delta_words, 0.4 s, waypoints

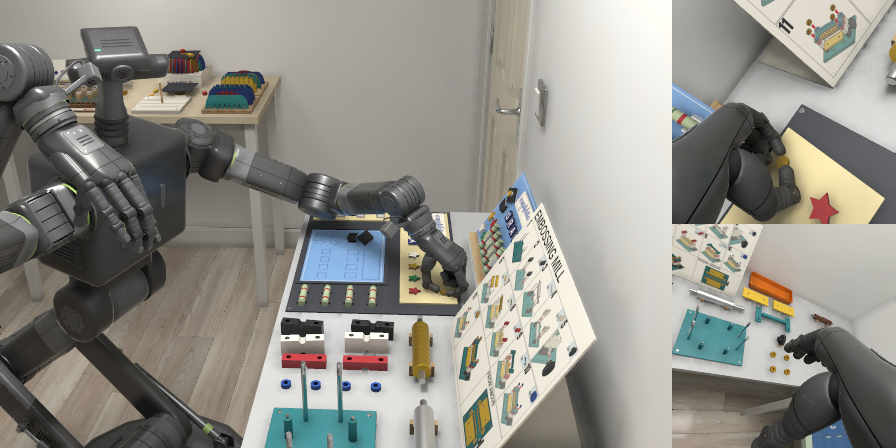R -293 420 866, 0 100 0, 89 0 -45, 96, tips 15 -12 123, 21 106 124, 4 106 125, -13 107 122, -28 104 102. L 203 820 1335, -1 100 0, -87 0 50, 5, tips 18 -32 106, 18 -61 108, 6 -44 74, -10 -40 66, -21 -39 59. Base. Camera 818, -1 44 90, 100 2 0

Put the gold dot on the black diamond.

R right 0 L right 0 close 5t500497498i501507498m500500499r500499499l500500500 B500500500
